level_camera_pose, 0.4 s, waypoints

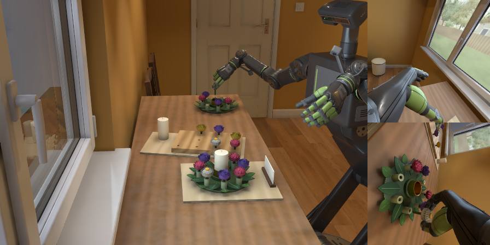R 180 640 2239, -58 77 27, -42 0 -91, 34, tips 15 22 124, 24 70 125, 7 72 125, -10 42 59, -21 40 54. L 345 396 1120, -84 53 7, 12 6 99, 96, tips 15 12 123, 21 -106 124, 4 -106 125, -13 -107 122, -28 -104 102. Base. Camera 1585, 0 36 93, 100 1 0
R545660810442577527458500409034t500500500i500500500m500500500r500500500l500500500 L586599530416553507512506599096t500500500i500500500m500500500r500500500l500500500 B500500500

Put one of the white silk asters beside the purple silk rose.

R545660809442577527458500409018t501507499i500497499m499496499r500501498l500501498
